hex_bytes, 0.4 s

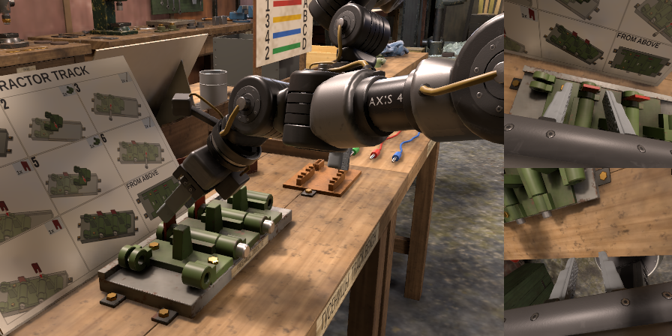R 138 261 791, -16 94 -32, 42 35 84, 32. L -105 294 691, -60 74 30, 45 0 89, 46. Base. Camera 380, 0 33 95, 100 0 0

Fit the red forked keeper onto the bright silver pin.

800800800800800800B538D35C151C80080080094D800800800
